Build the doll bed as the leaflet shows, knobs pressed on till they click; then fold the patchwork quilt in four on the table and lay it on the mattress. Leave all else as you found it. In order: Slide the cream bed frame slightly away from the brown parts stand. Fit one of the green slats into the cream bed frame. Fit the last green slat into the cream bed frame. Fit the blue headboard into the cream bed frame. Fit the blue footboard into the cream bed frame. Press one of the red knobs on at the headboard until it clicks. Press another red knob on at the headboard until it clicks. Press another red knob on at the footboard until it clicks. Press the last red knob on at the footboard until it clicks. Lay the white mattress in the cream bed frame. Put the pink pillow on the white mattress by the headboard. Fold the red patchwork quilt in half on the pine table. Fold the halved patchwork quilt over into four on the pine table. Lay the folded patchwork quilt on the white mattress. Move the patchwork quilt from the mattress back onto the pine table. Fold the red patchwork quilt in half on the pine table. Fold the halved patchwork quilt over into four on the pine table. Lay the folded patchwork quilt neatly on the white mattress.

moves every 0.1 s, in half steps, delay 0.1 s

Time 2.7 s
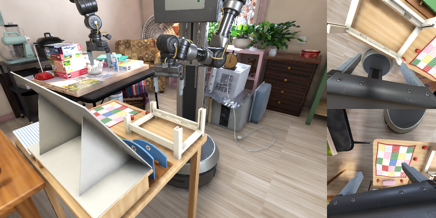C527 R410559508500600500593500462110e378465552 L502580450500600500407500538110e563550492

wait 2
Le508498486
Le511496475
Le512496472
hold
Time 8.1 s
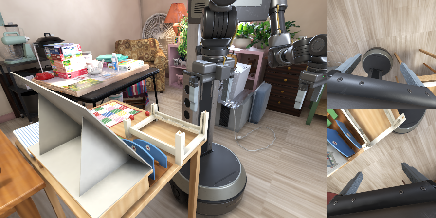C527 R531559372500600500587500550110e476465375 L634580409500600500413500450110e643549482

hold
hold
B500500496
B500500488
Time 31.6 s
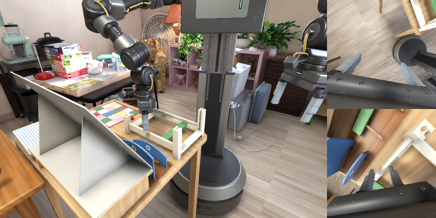C527 R475603412497599486483513598040e436497447 L591567374483599498486500599110e657470378

R439498494493538500500
R439498494493538500500
R439498494493538500500
R437498495490538499500
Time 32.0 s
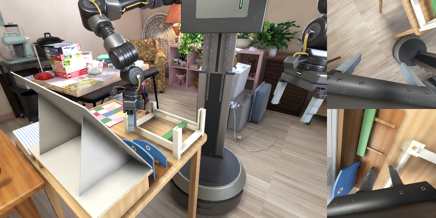C527 R462603410492598482510519598040e430496454 L591567374483599498486500599110e657470378

R438498497490538499500
R440498496491538501500
R439498494493538500500
R437498495493538500500e486494520
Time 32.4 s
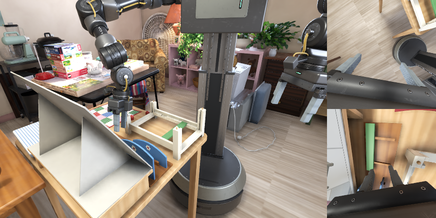C527 R449602409487597479536525590040e426496460 L591567374483599498486500599110e657470378

R437500495493538500500
R441502495491536501500
R460510495493524500500
R476516495497512499500
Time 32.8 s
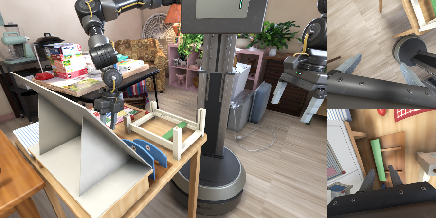C527 R437603408482596477558529576040e423496464 L591567373483599498486500599110e657470378

R489514497
hold
hold
hold
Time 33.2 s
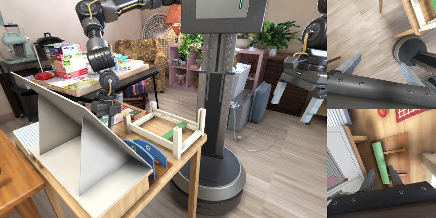C527 R435605407482596478560529575040e424498465 L591567373483599498486500599110e657470378

hold
hold
R495536491500500500497
R488568484
R488572484
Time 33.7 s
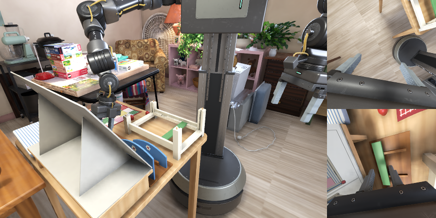C527 R434609406482596478560529575040e425499464 L591567374483599498486500599110e657470378

R490548487
R495524496498500501500
hold
hold
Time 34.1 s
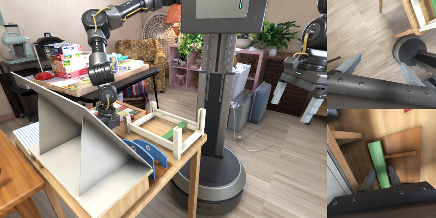C527 R433618404482596478560529575037e429507461 L591567373483599498486500599110e657470378

hold
hold
hold
hold
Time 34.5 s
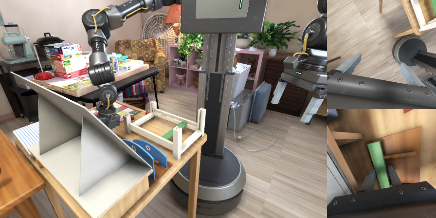C527 R433618404482596477560529574037e429507461 L591567373483599498486500599110e657470378

R500500500500500500463
hold
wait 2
R500498500
R505482504
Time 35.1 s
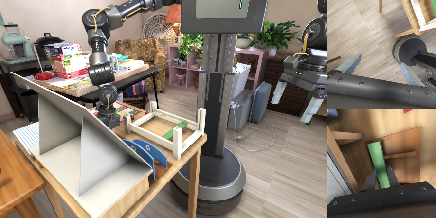C527 R433618404482596477560529574030e429507461 L591567374483599498486500599110e657470378

R512462509e483468507
R536444514
R565434515
R584434516
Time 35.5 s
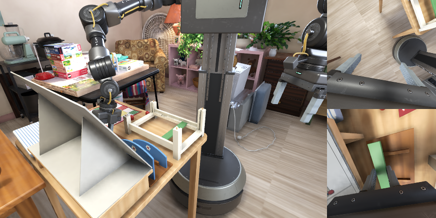C527 R436612406482596477560529574030e426502462 L591567373483599498486500599110e657470378

R593440517
R598450524e514484469
R593462531502496499500e517488467
R567478528503482501500
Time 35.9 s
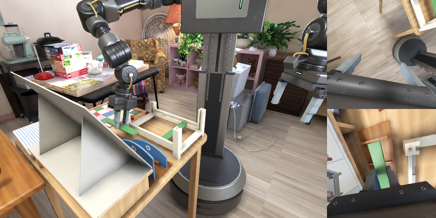C527 R454599410482596477560530574030e427498459 L591567374483599498486500599110e657470378

R541492518504470500500
R524498514506462499500
R520500514506462499500
R520500514506460499500
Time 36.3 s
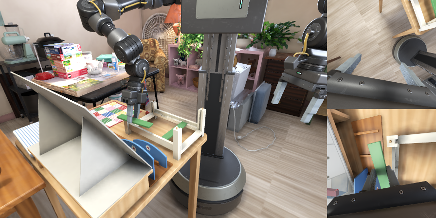C527 R464596414485596476549528583030e428496457 L591567373483599498486500599110e657470378

R521502516503460498500
R521502516503462498500
R520504518506462499500
R519504517506462499500e498494501
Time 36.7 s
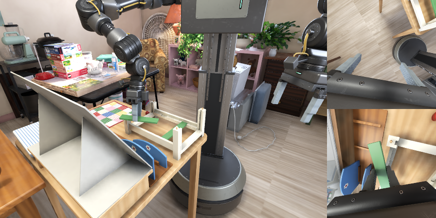C527 R468596417492597477523524594030e426496460 L591567373483599498486500599110e657470378

R519504517504460500500e497494502
R520506518503460498500e496496505
R518506522503462498500
R518506522506462499500
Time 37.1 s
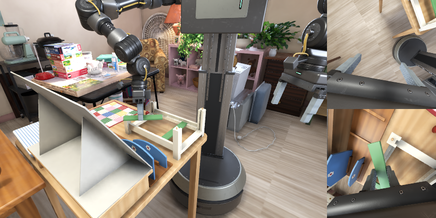C527 R472598422500598479493520598030e425495460 L591567373483599498486500599110e657470378

R518508522506462499500
R519508521504460500500
R519506521504460500500
R519506521504460500500
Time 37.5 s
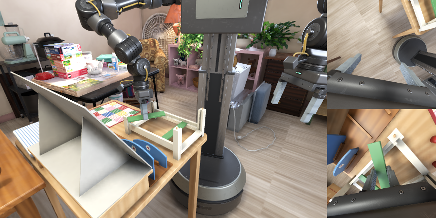C527 R475599425505598483470517594030e425496461 L591567374483599498486500599110e657470378

R518506522506462499500
R516508523506462499500
R515508521506462499500
R517508520504462500500e508498486
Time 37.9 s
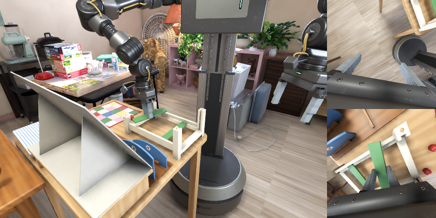C527 R479600430509599489445514582030e426496460 L591567374483599498486500599110e657470378

R516510519504464500500
R512516512503474498500
R505520509502488499500
R502514503
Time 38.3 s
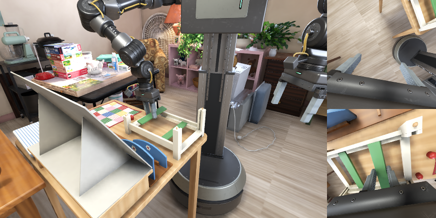C527 R482603434512599496425512565030e428497457 L591567373483599498486500599110e657470378

R501506502
hold
hold
R500502500
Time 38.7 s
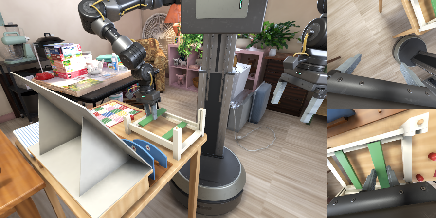C527 R482605435512599496424512564030e428498457 L591567374483599498486500599110e657470378

R498506501498502501500
R497514499
R496520498
R499520498497500502500
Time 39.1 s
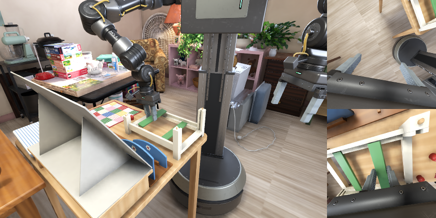C527 R482606435512599495424512564030e428499458 L591567373483599498486500599110e657470378

R502518499494500506500
R501514502494500506500
R502512499
R502506496
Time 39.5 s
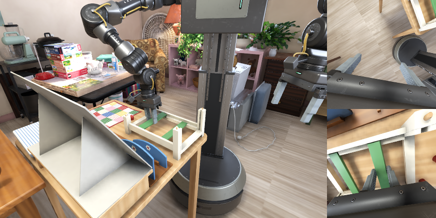C527 R482610434509599492424512564030e430503458 L591567373483599498486500599110e657470378

R507502496
R505500497
R503502498
R502504499499500498500
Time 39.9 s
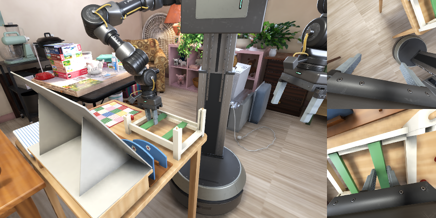C527 R483611434509599492424512563030e430503457 L591567374483599498486500599110e657470378

R502506499496500498500
R500506500493500492500
R500506500487500486500
R498504501484500481500
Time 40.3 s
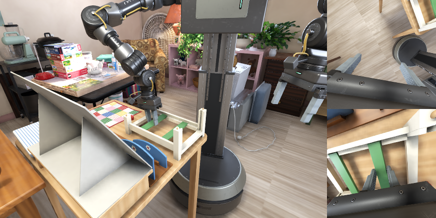C527 R483612434513599489424517563030e429504459 L591567373483599498486500599110e657470378

R498504501485500483500
hold
R500502500496500498500
hold
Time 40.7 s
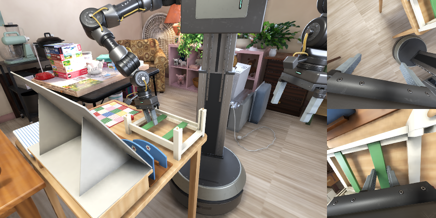C527 R483613434522596481426529561030e424506469 L591567374483599498486500599110e657470378

hold
R500502500500500500510
hold
hold
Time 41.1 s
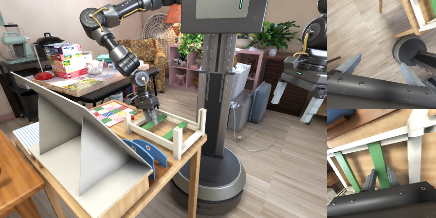C527 R483613434523596481426529561030e424506469 L591567374483599498486500599110e657470378

hold
R498496501500502500500
R493474500500504500500
R488454495501508502500e487464501
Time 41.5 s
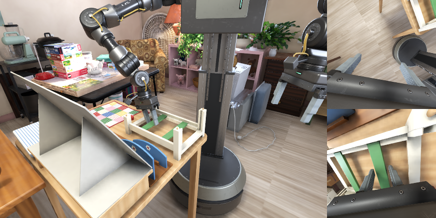C527 R483612434522596481427529562040e424506469 L591567373483599498486500599110e657470378

R487456478504520500500e493464488
R488470460507530500500e506476471
R489478449509536499500
R488480444508538502500
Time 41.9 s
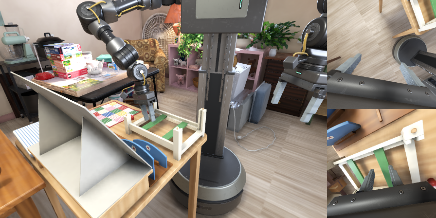C527 R480604428519596481437527573040e423500468 L591567374483599498486500599110e657470378

R489480446508538502500
R492478447507538500500
R489478446507538500500
R488480447510538501500
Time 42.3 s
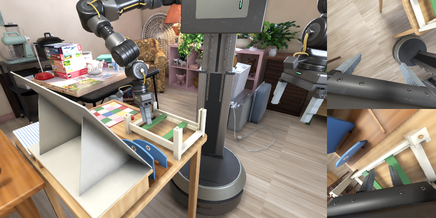C527 R478601418514597482456523587040e426497460 L591567373483599498486500599110e657470378

R489480446510538501500
R490480448507538500500e525484460
R490480448507538500500
R489478446508538502500
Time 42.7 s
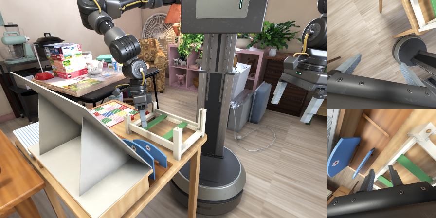C527 R476597408509598485482517597040e431495453 L591567373483599498486500599110e657470378

R490480448510538501500
R490480448507538500500
R489478446507538500500
R489480449508536502500
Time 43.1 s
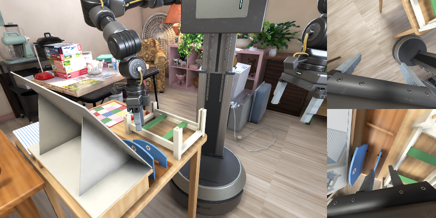C527 R474592395505599489512511599040e437492445 L591567373483599498486500599110e657470378

R490480448508538502500
R490480448508538502500
R490478448507538500500
R490478448507538500500
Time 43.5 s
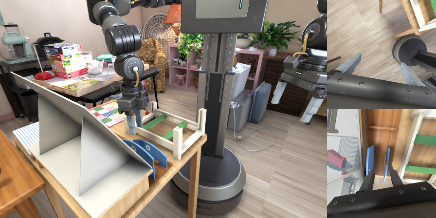C527 R472588384501600494538505592040e444491437 L591567373483599498486500599110e657470378

R490480448507538500500
R492484454508536502500
R495498468505524501500
R499512482503512501500
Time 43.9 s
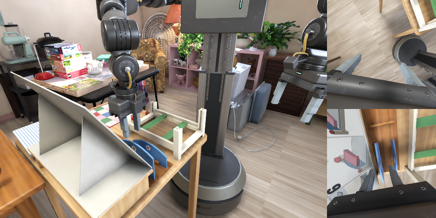C527 R470584374500600499561500579040e455490429 L591567373483599498486500599110e657470378

hold
R497504499
hold
hold
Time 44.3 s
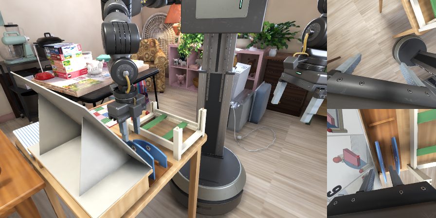C527 R470586373500600500563500578040e459492427 L591567373483599498486500599110e657470378

R500534500500500500486
R500564500
R501570502
R499546498
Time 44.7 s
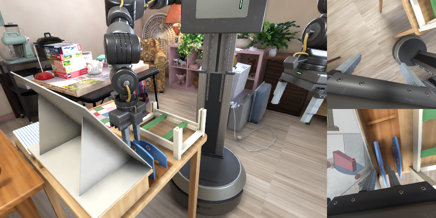C527 R470592373500600500563500578032e462496427 L591567374483599498486500599110e657470378

R500522500
R501508502
hold
hold
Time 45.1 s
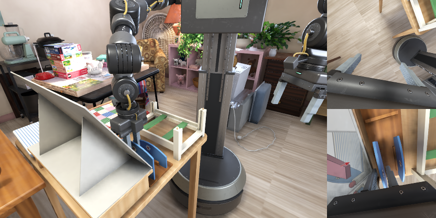C527 R470598373500600500563500578026e465500426 L591567374483599498486500599110e657470378

R499500498500500500474
hold
hold
hold
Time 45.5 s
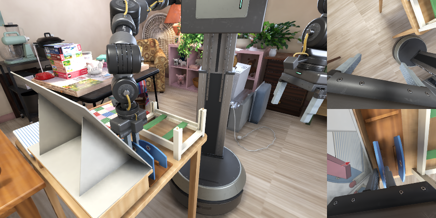C527 R470599373500600500563500578012e466500426 L591567373483599498486500599110e657470378

hold
hold
R500496500
R500478500
R503458501
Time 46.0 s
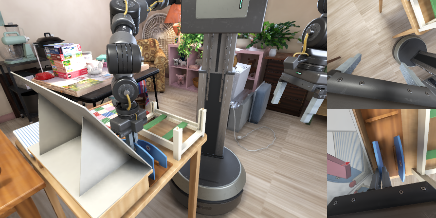C527 R470598373500600500563500578006e466500426 L591567373483599498486500599110e657470378

R517438506e469452502
R537428511
R563424516
R580430522e490450499
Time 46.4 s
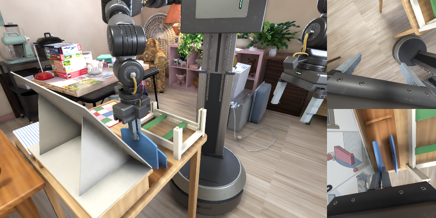C527 R475585374500600500563500578006e460492427 L591567373483599498486500599110e657470378

R590432524e506442487
R590434524e519430482
R591434525e528430481 Le498500501
R590434526e533430481 Le500498500
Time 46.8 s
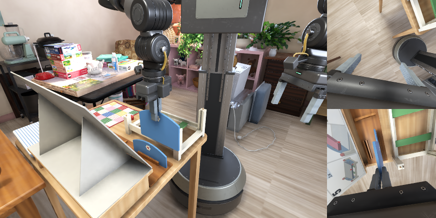C527 R490573378500600500563500578006e460480425 L591567373483599498486500599110e657470378

R586444533502498499500e535440484
R580452534500494500500
R554474529502482499500
R528484516501468497500
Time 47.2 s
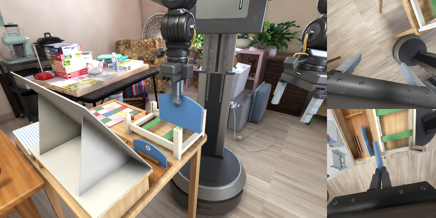C527 R508562385500600500562500579006e466468422 L591568374483599498486500599110e657470378

R513496511501462497500
R511498510499460498500
R512498512500462500500
R512498512502462499500
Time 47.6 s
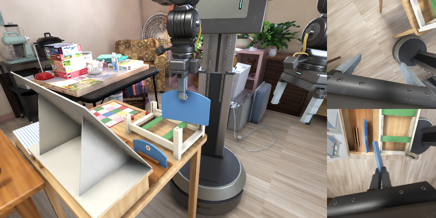C527 R512560388501600500537500593006e467466422 L591567373483599498486500599110e657470378

R513498514502460499500
R510500513499462498500
R508502514499462498500e504486500
R509502516501462497500e506490499
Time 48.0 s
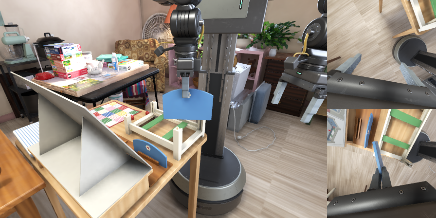C527 R515560391502600500511499599006e468465422 L591567373483599498486500599110e657470378

R509500516501460497500e504490500
R510500517500460500500
R509502516500462500500
R511502515499462498500e502504499
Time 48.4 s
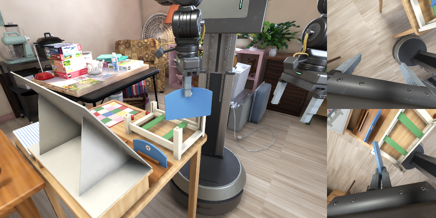C527 R516560393502600501486499599006e469463422 L591567374483599498486500599110e657470378

R509502516501462497500e496508500
R509502516501462497500
R509502516500462500500
R509502516500462500500
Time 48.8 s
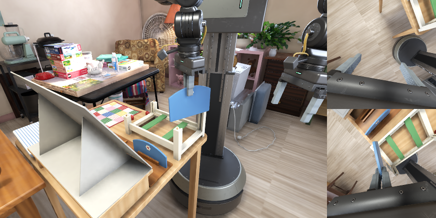C527 R518561396503600502459499591006e469463422 L591567373483599498486500599110e657470378

R511500515499462498500
R509502516501460497500
R508504514500460500500
R507506512500464500500
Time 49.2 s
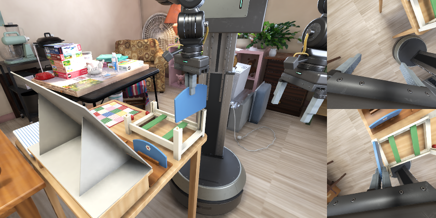C527 R520561400503600503436500577006e470463421 L591567373483599498486500599110e657470378

R506512510500476500500
R504518507
R502514503
R500506500499500498500
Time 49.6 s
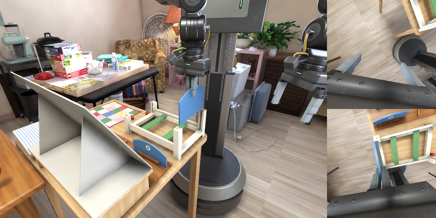C527 R522564402502600504423500564006e471464421 L591567373483599498486500599110e657470378

hold
hold
R499504503
R499508505501500502500
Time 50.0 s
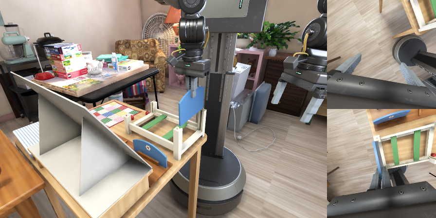C527 R522565402503600503423501564006e471464421 L591567373483599498486500599110e657470378

R497514502
R496520498
R500526500495500503500
R503532505492500507500e517518493
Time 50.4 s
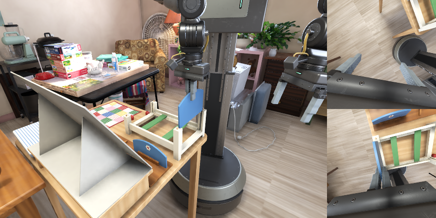C527 R521568402502600503423500564006e471467420 L591567373483599498486500599110e657470378

R504544507e518522492
R502554503
R500558500
R500560500
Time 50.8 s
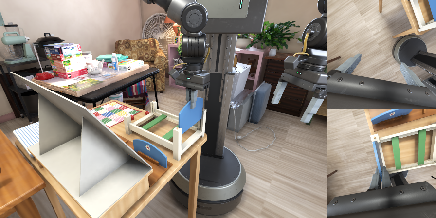C527 R522576403500600500423500564006e474472419 L591567374483599498486500599110e657470378

R498560501
R498556501
R500540500
R501526502
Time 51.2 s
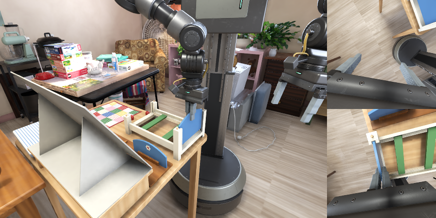C527 R522590402500600500423500564006e476482419 L591567373483599498486500599110e657470378

hold
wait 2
R500500500500500500521
hold
hold
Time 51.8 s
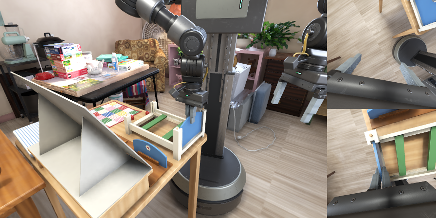C527 R522592403500600500423500564006e476485419 L591567373483599498486500599110e657470378

hold
hold
hold
R500494500
